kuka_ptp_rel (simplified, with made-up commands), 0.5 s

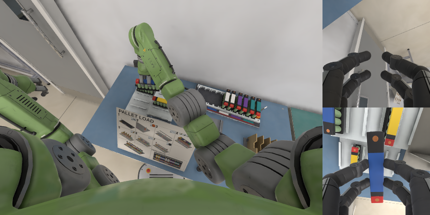R joints -30 25 64 19 128 138 -16, 552 77 273, 0 1 -100, -99 11 0, 18, tips 18 -17 146, 18 17 146, -18 17 146, -18 -17 146. L joints 47 -12 71 87 113 161 15, 399 520 382, 38 32 -87, -65 76 0, 17, tips 18 16 146, 18 -17 147, -18 -17 146, -18 16 146. Torso joints 847. Base. Head 0 62. Camera 99 4 825, 47 0 -88, 0 -100 0

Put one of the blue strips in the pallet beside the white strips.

R: PTP_REL {A1 13.94, A2 -14.90, A3 14.40, A4 -1.35, A5 1.70, A6 -3.13, A7 -32.55}
R: GRIP(3.2)
L: PTP_REL {A1 0.22, A2 0.34, A3 -0.36, A4 -0.08, A5 0.28, A6 -0.12, A7 0.02}
L: GRIP(17.0)
